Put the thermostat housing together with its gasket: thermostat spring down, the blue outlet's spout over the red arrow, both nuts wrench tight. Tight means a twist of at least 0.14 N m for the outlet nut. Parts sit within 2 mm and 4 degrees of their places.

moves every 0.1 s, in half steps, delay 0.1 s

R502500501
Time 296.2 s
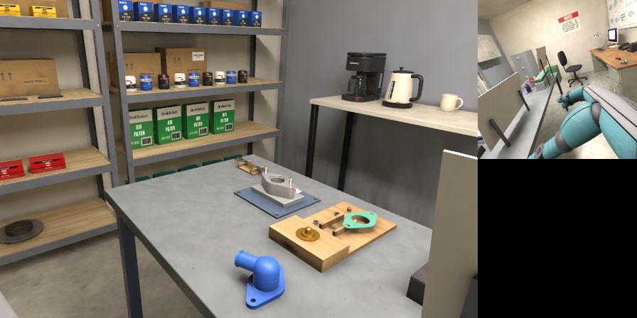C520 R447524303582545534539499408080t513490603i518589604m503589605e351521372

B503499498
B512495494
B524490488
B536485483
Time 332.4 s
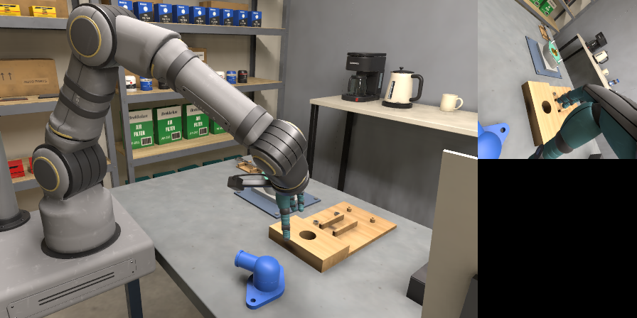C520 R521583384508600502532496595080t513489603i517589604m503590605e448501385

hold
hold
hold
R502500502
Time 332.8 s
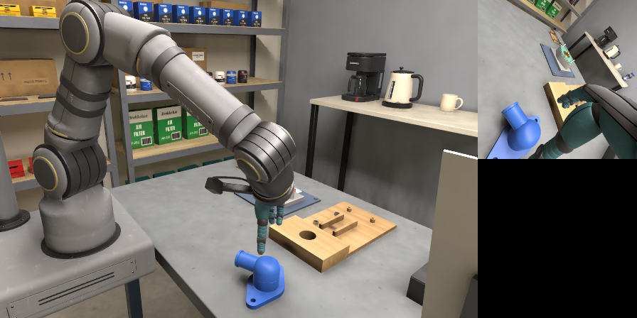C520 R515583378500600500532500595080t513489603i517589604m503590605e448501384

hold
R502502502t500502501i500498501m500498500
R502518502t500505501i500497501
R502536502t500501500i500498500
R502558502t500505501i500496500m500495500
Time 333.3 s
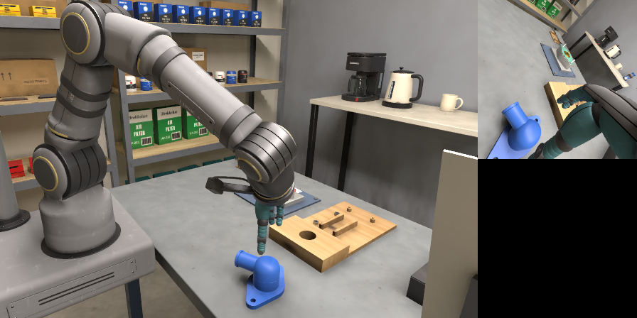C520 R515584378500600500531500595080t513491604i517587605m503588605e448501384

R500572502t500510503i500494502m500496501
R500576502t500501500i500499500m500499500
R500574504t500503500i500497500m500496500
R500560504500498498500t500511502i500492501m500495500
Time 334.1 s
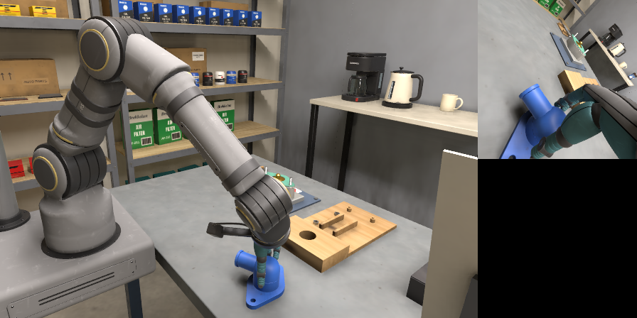C520 R515603379500600500530500595070t513498606i518580607m503582605e456507380

Rt500501499m500497500
Rt500503500m500495500
Rt500505500i500507498
Rt500505500i500508498m500495500
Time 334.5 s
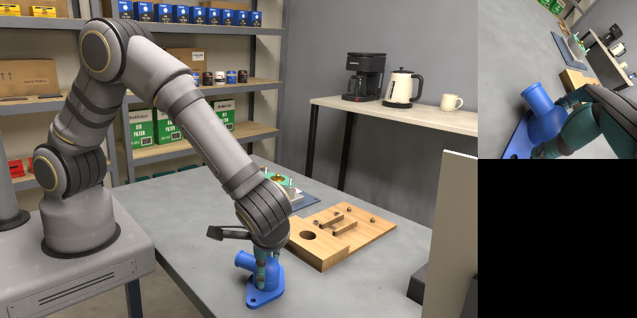C520 R515603379500600500531500595066t513500605i518580607m503578605e456507380

Rt500504500m500495500
Rt500504500m500495500
Rt500504500m500495500
Rt500504500m500495500
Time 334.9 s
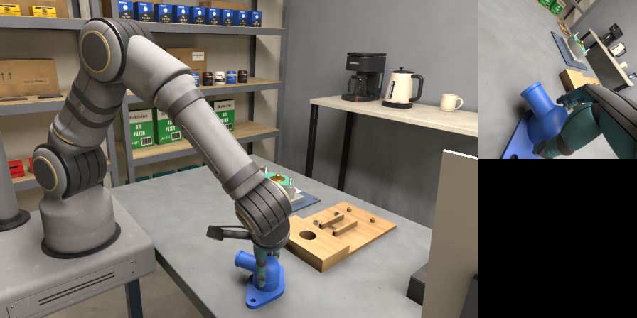C520 R515603379500600500531500595062t513505605i518587605m504572605e456507380

Rt500504500m500495500
Rt499504500m500495500
Rm500495500
Rt499500500i500499501m500499500
Rt501516498i499489503m500494499
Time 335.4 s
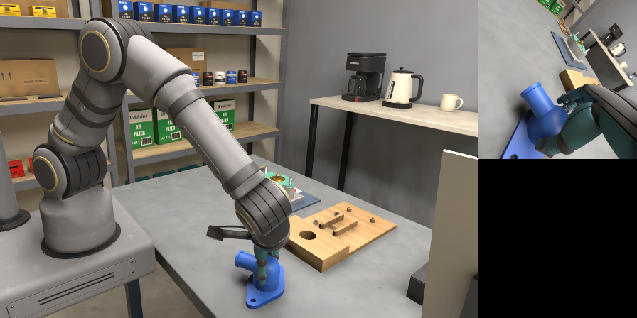C520 R515603379500600500531500595055t513509605i518587605m503567606e456507380

Rt502530493i499479503m500490497
Rt503538488i499474502m500486496
R502486502t502533489i500480500m501483495
R502472502t502533488i500482498m501477493
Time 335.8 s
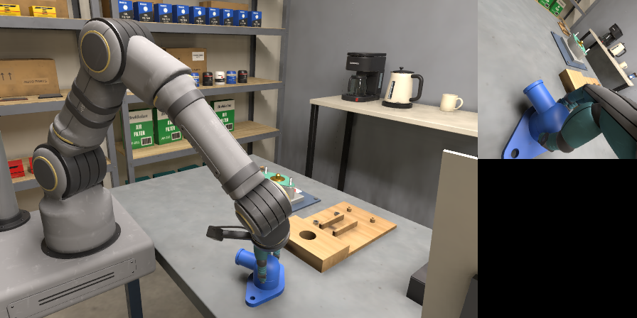C520 R515603379500600500531500595041t514517604i517572608m503570606e456507380

R502458502m501476493
R500454502
R500464500t502534487i499485499m501478494
R500478500
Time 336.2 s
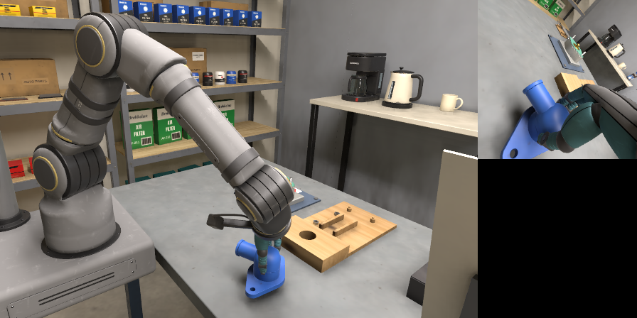C520 R515597379501600500531500595041t514516605i517570607m502568606e453505382

hold
hold
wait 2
Rt500534487i500484498m502478493
R500498502
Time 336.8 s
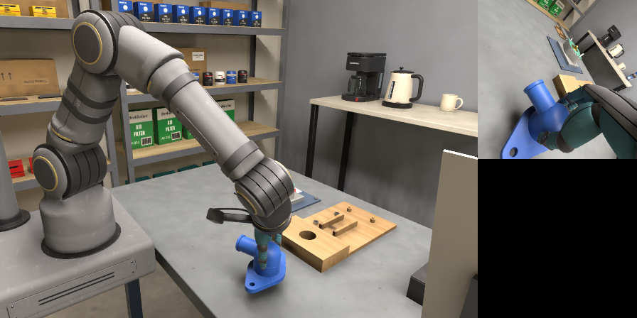C520 R515596379501600500531500595041t515516604i517571607m502568606e452504382

hold
hold
R503488516500508500500
R510476533500516500500
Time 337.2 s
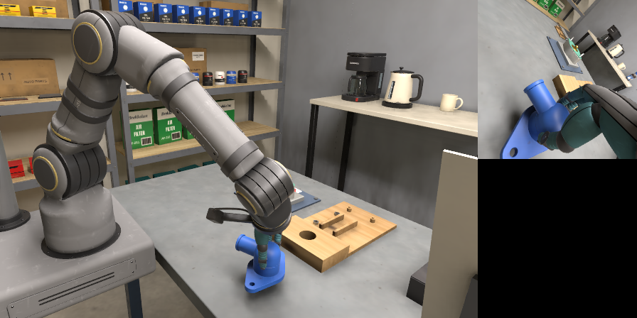C520 R515596379501600500531500595041t514516605i517571607m502568606e452504382

R516458557500528500500t499534487m502478493
R524444576498536500500
R527434592500544500500
R531430599500548500500
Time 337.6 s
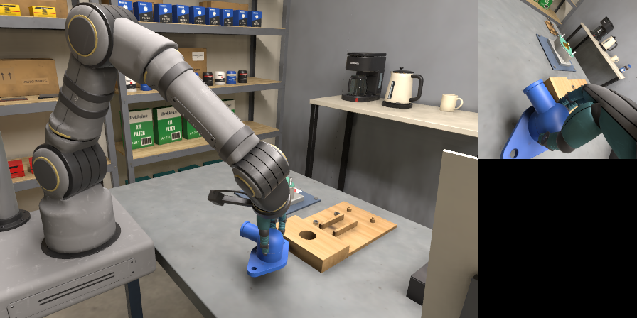C520 R518590388500600499544500590041t513516604i518570607m503568606e446500388

R530432603500550500500
R530440601500552500500
R526456600500552498500
R525468596500552498500
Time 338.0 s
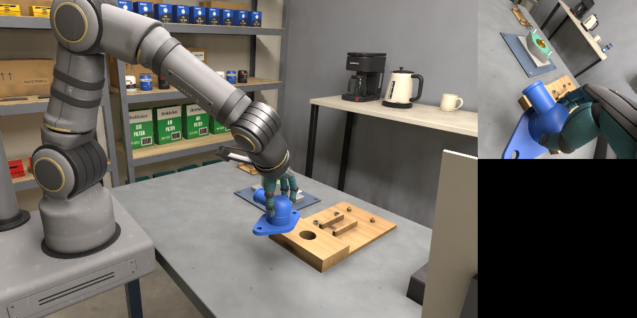C520 R522580404500600499567501574041t512516604i518570607m503568606e438496395

R523482594500550500500
R523490592500550500500
R523494594500550500500
R521494594500552498500
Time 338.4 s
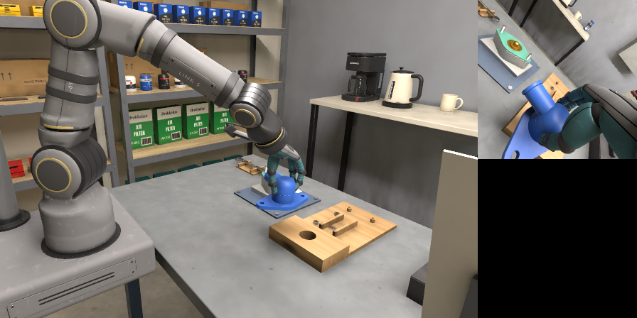C520 R526577417499600498583502555041t512516604i518570607m503568606e436496398

R521494594500552498500
R523494594500552498500
R523496594500552498500
R523494594500552498500
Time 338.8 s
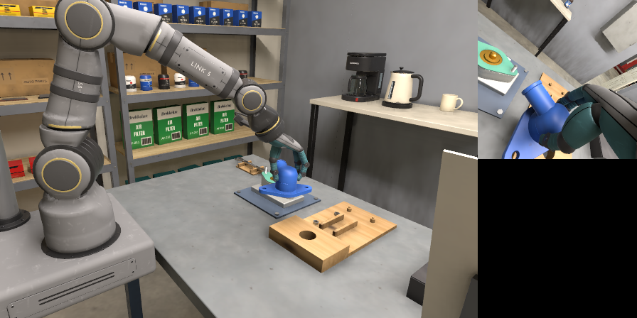C520 R530577433499600498596502527041t512516604i518570607m503568606e439497404

R521496592500552496500
R519496590500552496500
R514498585500552496500t503534487
R504500583500552498500
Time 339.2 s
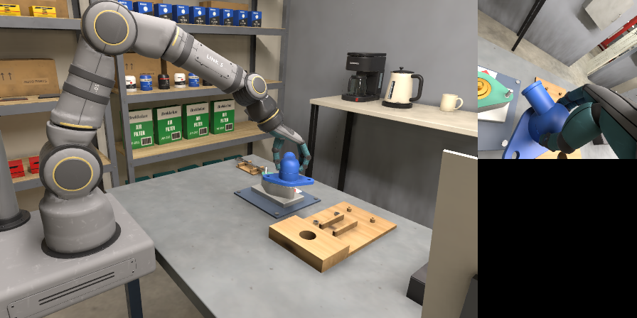C520 R533576448499600498600501499041t512516604i518570607m503568606e444500413

R494504580500552498500
R488506575500552500500
R484506575500552500500
R484508573500550500500
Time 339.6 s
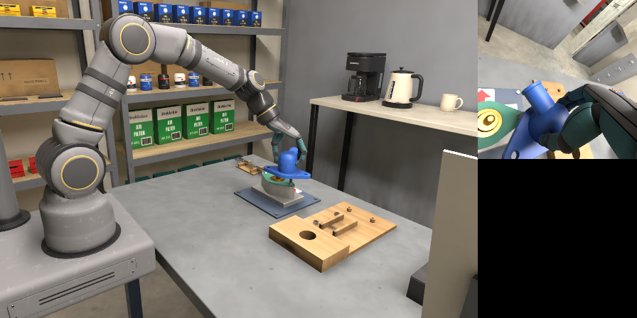C520 R532577461499600498596501470041t512516604i518570607m503568606e448506423

R485508571500548500500
R485508567500546500500
R488514551500536500500
R491520535500524500500
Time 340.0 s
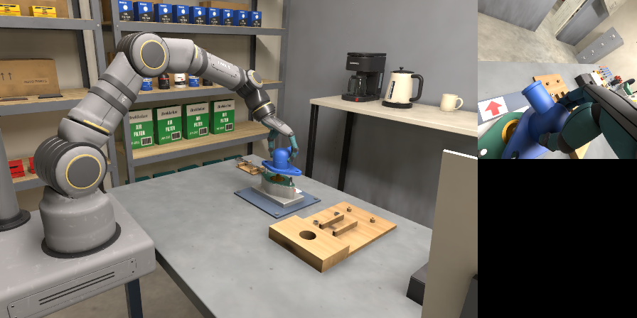C520 R530578472498600498584501446041t512516604i518570607m503568606e452514434

R495518518500512500500
hold
hold
Rt504534487i498485499
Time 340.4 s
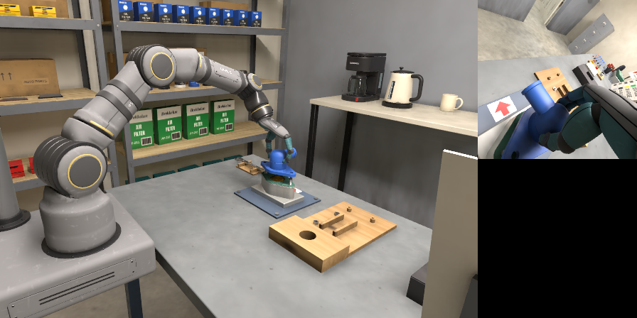C520 R529581476498600498580500440041t512516604i518570607m503568606e453517436

hold
R502498498
R502498498500502500500
R502498496500506498500
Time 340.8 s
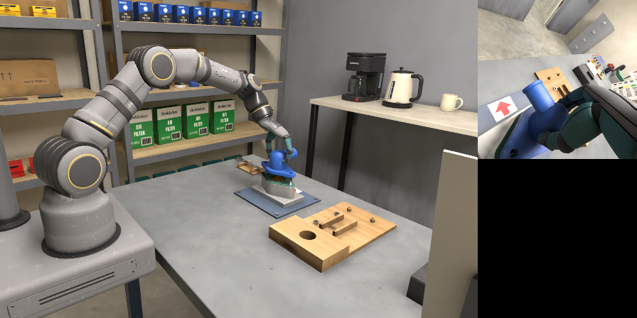C520 R529581476498600498580501440041t514516604i517571607m503568606e453517436

R502500496500508498500
R504500496500510498500
R504502496500508498500
R502506498
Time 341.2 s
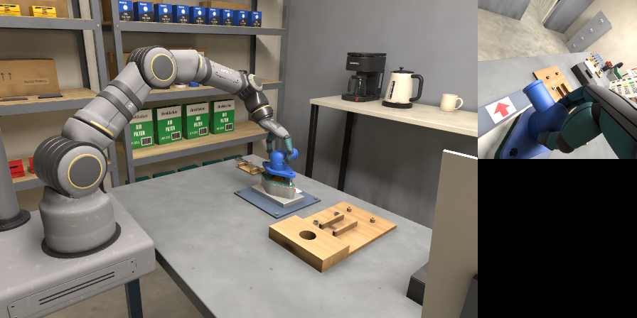C520 R530582475499600498577500436041t514516604i517571607m503568606e453518437

R500510498t500534487m502477492
R500514498
R500514498
R500498500
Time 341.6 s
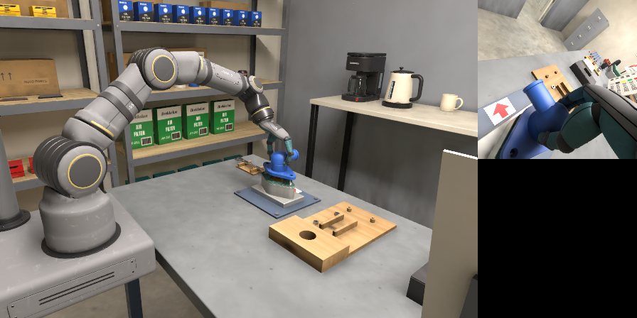C520 R530583475499600498576500435041t514516604i517571607m504568606e453518437

hold
hold
hold
hold
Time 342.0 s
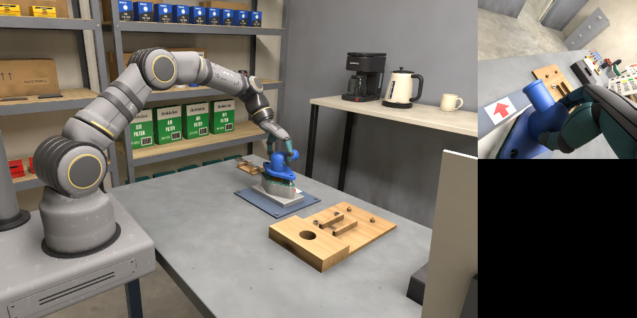C520 R530583475499600499576500435041t514516604i517571607m504569606e453519437

hold
R500492498
R500488498
hold
R502490500
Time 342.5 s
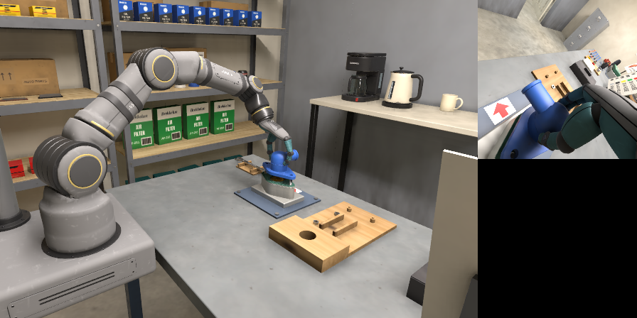C520 R530582475499600498576500435041t514516604i517571607m504568606e453518437

hold
hold
R500498498
hold
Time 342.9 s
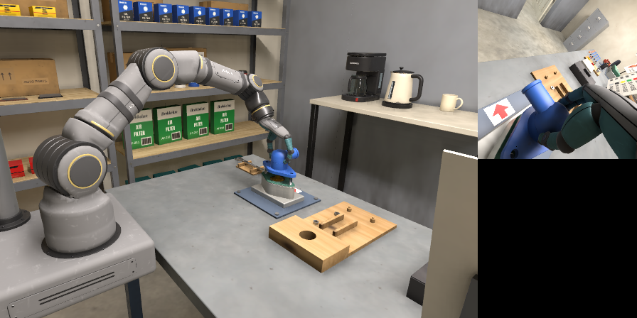C520 R530581475499600498576499435041t514516604i517571607m504568606e453518437

hold
R498498498
R496500498498498496500
R496504498498496496500
R498508498
R498510498500498498500
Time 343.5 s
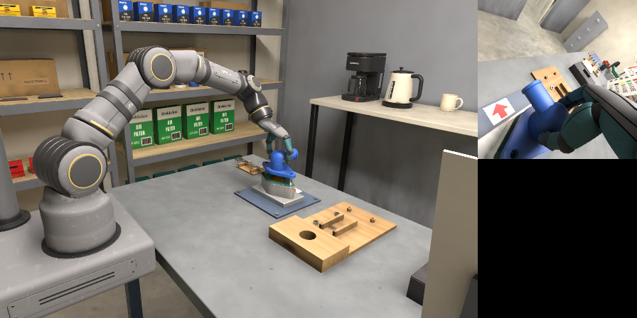C520 R529582475501600498577498436041t514516604i517571607m504568606e452518437

R500512498
R500512498
R500514498
R500514498
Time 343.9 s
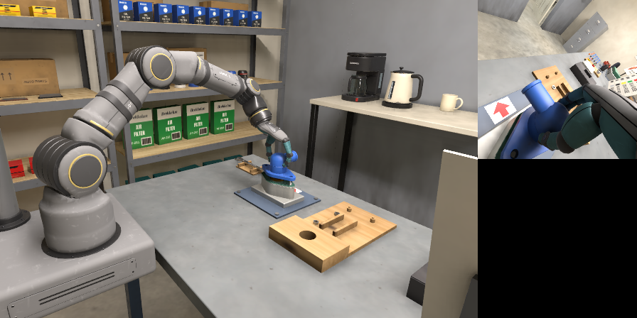C520 R529584475501600498577497436041t514516604i517571607m504568606e452518437

R500514498t500533488i500484499m500477492
R500512498
R500512500
R500510500
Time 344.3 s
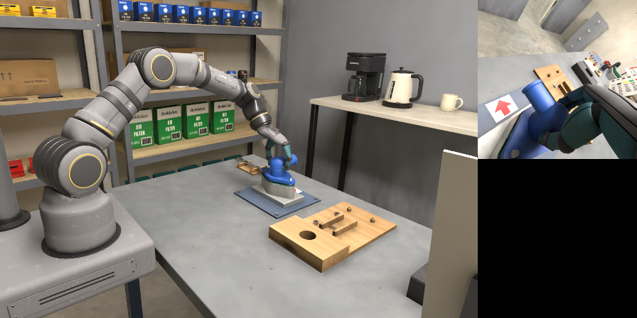C520 R529587475501600498577497436040t513516604i517571607m503568606e452518438

hold
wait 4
R502498496
hold
hold
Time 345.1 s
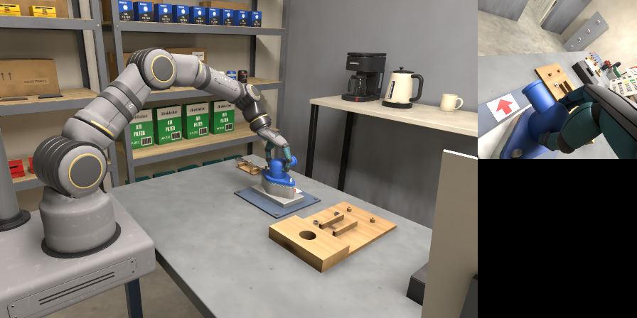C520 R529588475501600498577497436040t513516604i517571607m503568606e453519438

R500500496t500518496i500492500m501488497
Rt500501500i500501500m500500501
Rt500499500m500501500
Rt500499500i500502501m500502500
Rt499499500i500502501m500502500
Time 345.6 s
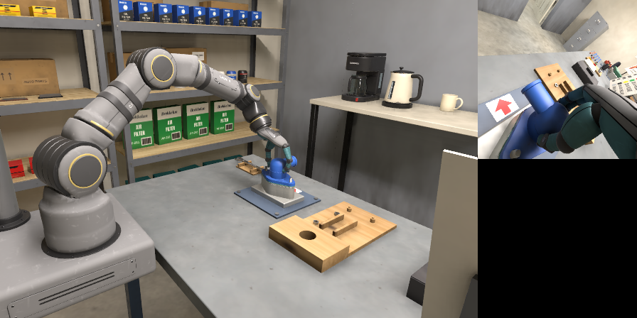C520 R529588475501600498577497436045t513513605i517573608m503570606e452518438

Rt499498499i500502500m500503499
Rt499489499i500509498m500507499
Rt500481499i500513497m500510500
R500500500t500485500i500517495m500508500
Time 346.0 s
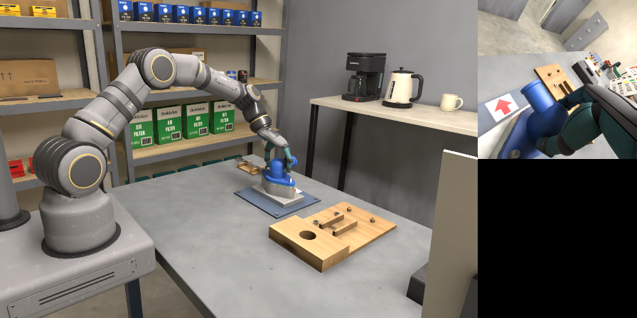C520 R529588474501600498577497436062t513504604i517580607m503577605e452518438

Rt500494500i500510497
R500490500i500504499
R500470500
R506448496500496500500t500506500i500493501m500495500
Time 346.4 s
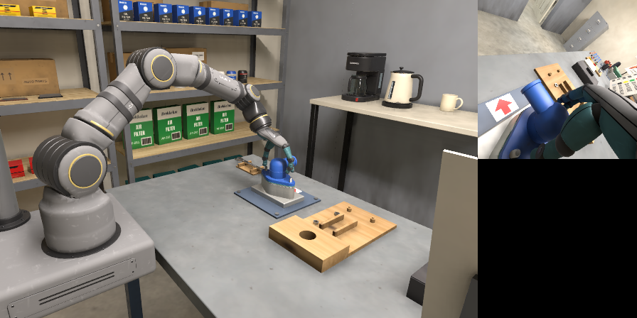C520 R529587475501600498577497436075t513497604i517589604m503581605e452518438

R515430489500488500500i500488501
R528432478500476500500t500510501i500486501m500491500
R541448467500464500500t500506500i500489500m500489500
R549468460500456500500t500510500i500489500m500488500
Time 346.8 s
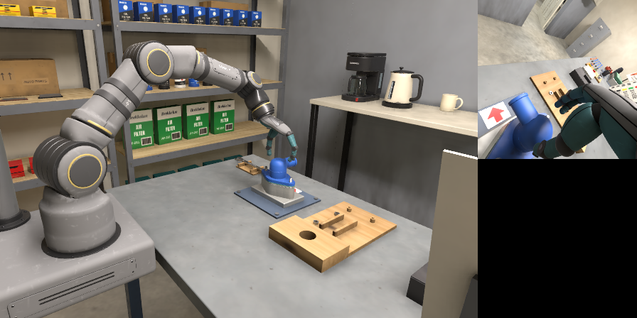C520 R532578473502600498582497443057t513505605i517575606m503574606e452515435

R555482456500452500500t500511500i500489500m500488500
R555488456502452500500t500511500i500489500m500489500
R553492458502450500500t500510500i500489500m500494500
R551494460502450502500t500503500i500494500m500496500
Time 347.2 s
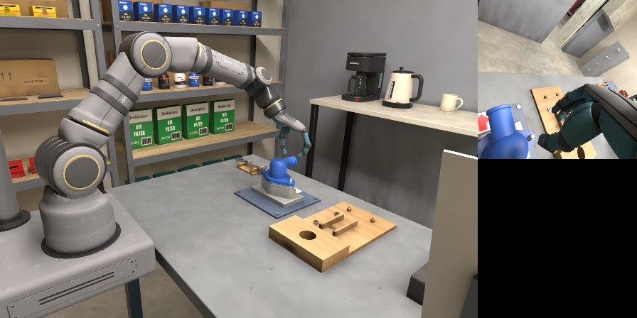C520 R541574465502600499595498469029t513518605i517560606m503558606e453510426

R549498462502450502500t500503500i500496500
R547498461500450502500t500502499i500497499m500498499
R547498463502450500500t501508498i500494498m500497499
R547498463502450500500t500501500i500499500m500499500
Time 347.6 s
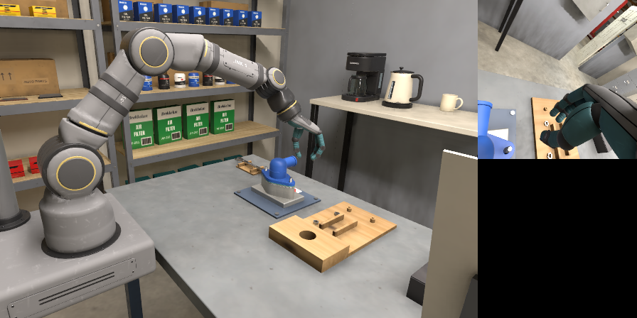C520 R548574459501600499600499496020t513522604i517555605m503556605e456509419

R547498463502450500500t500505500i500498500m500498500
R549510460500452500500t500498501i500503501m500501500
R553528458500454500500
R555552456500460500500
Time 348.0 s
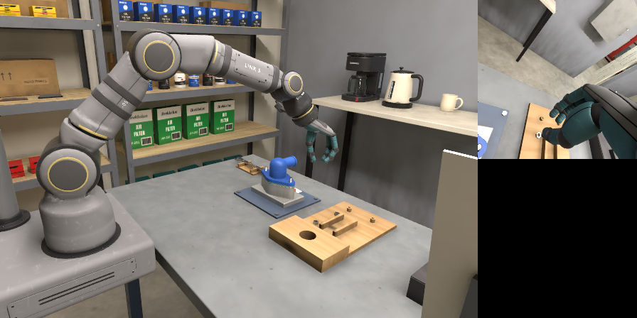C520 R555575454500600499598500520018t513524604i517555605m503555605e460509414

R553578460502472500500
R547594461502482500500
R543602467502488500500
R536594471500490500500
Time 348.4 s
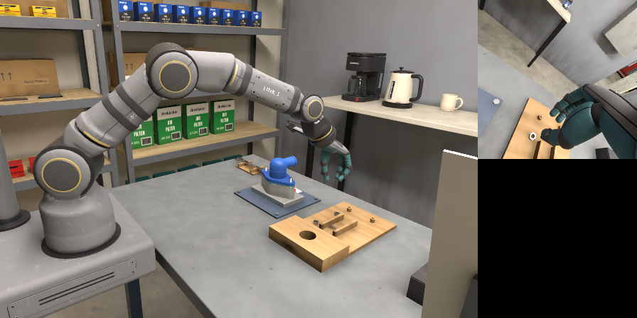C520 R564589447500600500593500536021t513522604i517556605m503556605e471518407

R530576476
R519552483
R511528491
hold
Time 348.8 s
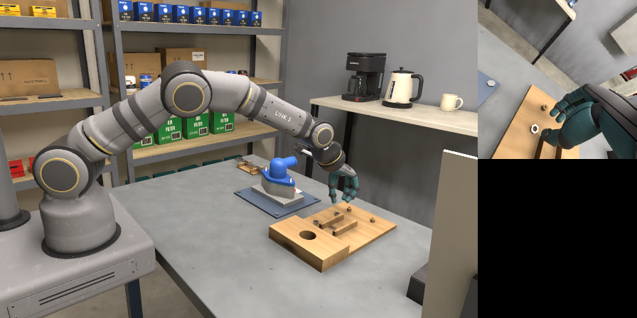C520 R568599444500600500592500538021t513522604i517556605m503556605e476525405

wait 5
R500498502
hold
hold
hold
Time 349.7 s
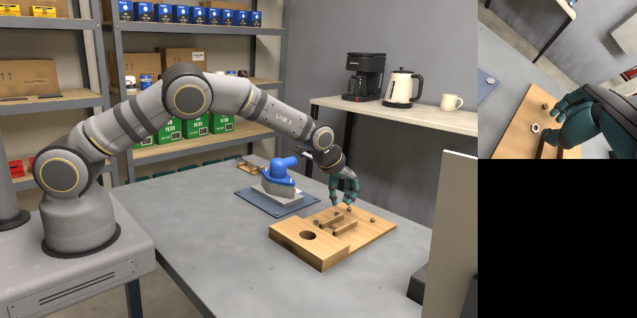C520 R568599444500600500592500538021t513522604i517556605m503556605e476525405

hold
Rt500496501i500505501m500497498
Rt500487502i499516502m501487489
Rt500476500i497526500m501483475
Rt500473498i496526497m502485466
Rt500479497m501493471
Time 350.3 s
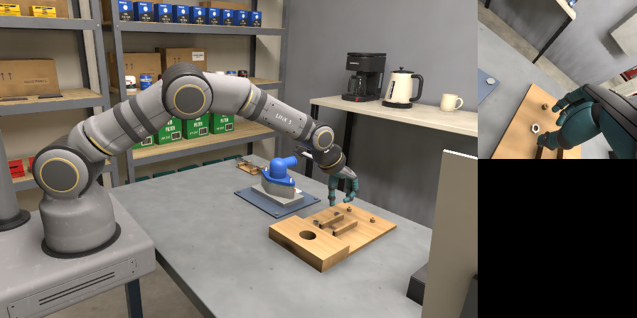C520 R568599444500600500592500538040t513506606i516577607m504541587e476525405

Rm501497486
Ri499503499m500499494
Rm500500496
hold
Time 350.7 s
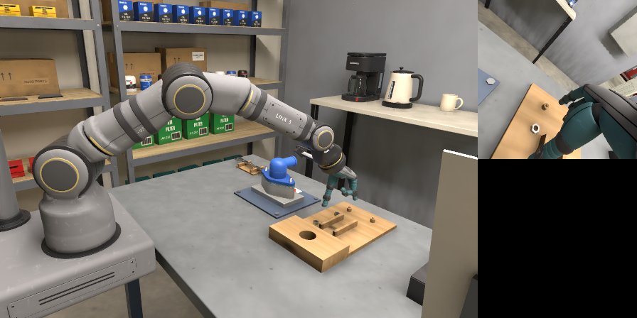C520 R568599444500600500592500538059t513490603i513589604m505536565e476525405

hold
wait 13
R500506500t500506501i500493501
R500514500500498500500t500510499i500488496
R500520502t500513494i500484489
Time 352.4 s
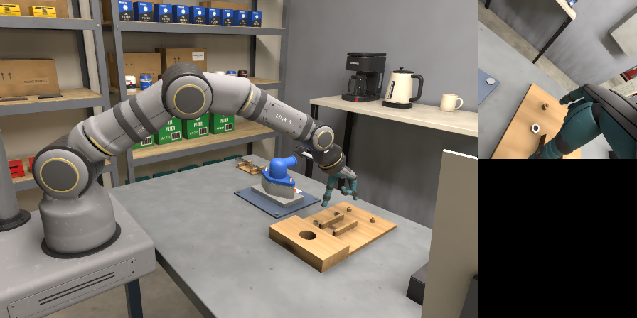C520 R568600444500600500592500538055t513493604i513585605m505536562e476525405

R500522502t500513488i500487487
R500526502t500511488i500490491
R500530500t500511492i501490497
R500536500t501510496i501490499
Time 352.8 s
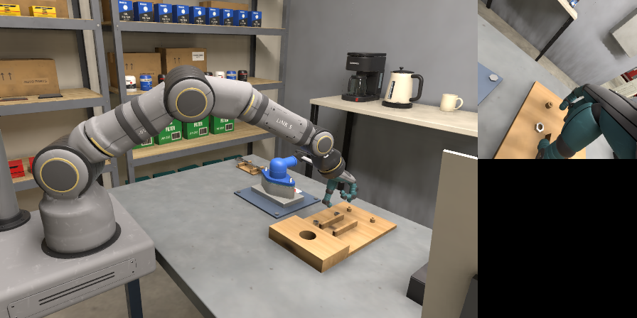C520 R568603444500600500592500539030t513509593i513567592m505536562e477527405

R500540500i501495500
R500538500i501495500
R500530500t500501500
R500518500
